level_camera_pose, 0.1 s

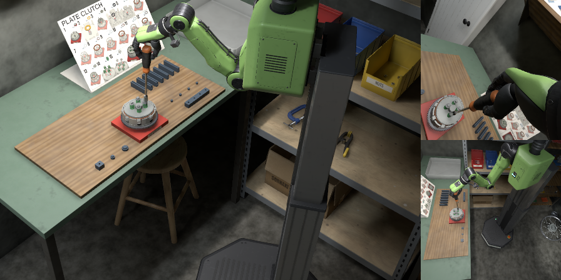R -172 1145 1618, -8 97 24, -98 -12 15, 23, tips 16 26 124, 24 65 126, 7 63 125, -10 43 56. Base. Camera 2317, 3 69 73, 100 -4 0
R457786654492597524402488515023t500500500i500500500m500500500r500500500 B500500500

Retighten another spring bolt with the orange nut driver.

R458787654492597524402488515008t503521493i498487496m500493497
